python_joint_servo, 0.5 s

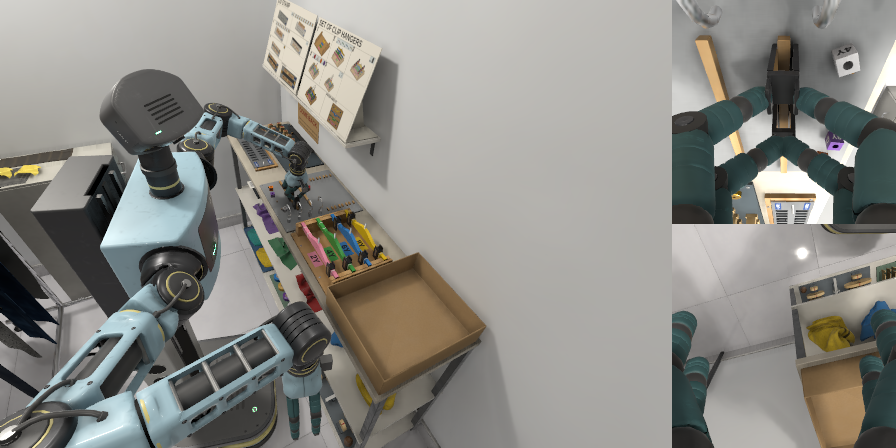R joints 47 117 -39 136 -69 85 117, 290 -375 215, 0 0 -100, 0 100 0, 112, tips 19 -66 131, 19 66 131, -19 66 131, -19 -66 131. L joints 79 87 -94 115 -108 87 -134, 367 446 63, -7 25 -97, -96 -27 0, 13, tips 19 14 129, 19 -16 131, -19 -5 126, -19 4 126. Torso joints 683. Base. Camera 260 -618 874, 20 71 -67, 98 -20 7
right.servo_j([0.822, 2.041, -0.675, 2.380, -1.208, 1.481, 2.038])
right.gripper.move(0.112)
right.move_thumb(0.019, -0.066, 0.131)
right.move_index(0.019, 0.066, 0.131)
right.move_middle(-0.019, 0.066, 0.131)
right.move_ring(-0.019, -0.066, 0.131)
left.servo_j([1.371, 1.526, -1.645, 2.013, -1.886, 1.512, -2.340])
left.gripper.move(0.013)
left.move_thumb(0.019, 0.014, 0.129)
left.move_index(0.019, -0.016, 0.131)
left.move_middle(-0.019, -0.005, 0.126)
left.move_ring(-0.019, 0.004, 0.126)
torso.move(0.683)
base.move(0.000, 0.000, 0.000)

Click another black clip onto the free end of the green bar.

right.servo_j([0.821, 2.039, -0.674, 2.379, -1.209, 1.482, 2.039])
left.servo_j([1.452, 1.525, -1.535, 2.057, -1.796, 1.689, -2.341])
left.gripper.move(0.000)
left.move_thumb(0.019, -0.024, 0.100)
left.move_index(0.019, 0.036, 0.073)
left.move_middle(-0.019, 0.036, 0.081)
left.move_ring(-0.019, -0.036, 0.080)
